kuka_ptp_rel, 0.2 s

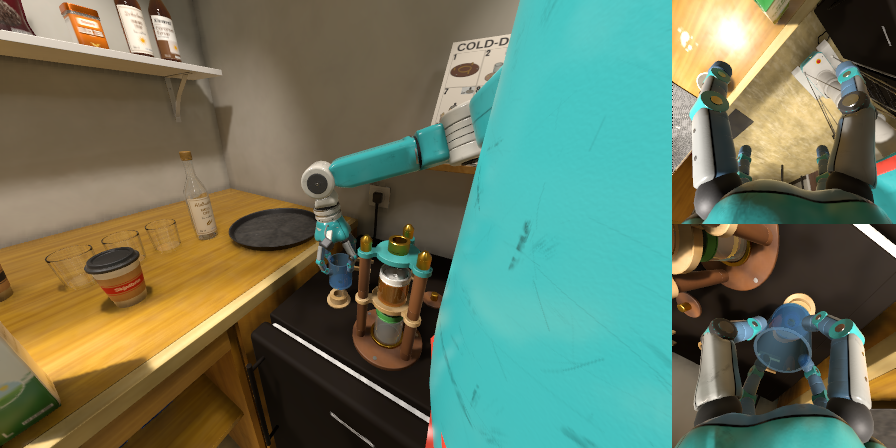R joints 26 67 -45 93 68 -85 43, 361 -474 121, -18 -10 -98, 95 -29 -15, 54, tips 0 -33 123, 34 0 123, 0 34 123, -34 0 123. L joints 90 38 -66 86 -84 99 -23, 478 103 426, 0 0 -100, 0 -100 0, 126, tips 0 73 123, 73 0 123, 0 -73 123, -73 0 123. Torso joints 666. Base. Head -58 25. Camera 126 -78 444, 48 -77 -42, -85 -53 0

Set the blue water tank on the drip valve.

R: PTP_REL {A1 -1.78, A2 5.38, A3 4.15, A4 7.18, A5 4.65, A6 -2.55, A7 7.78}
R: GRIP(38.9)
L: PTP_REL {A1 -0.01, A2 -0.02, A3 -0.01, A4 -0.10, A5 -0.01, A6 -0.01, A7 -0.08}
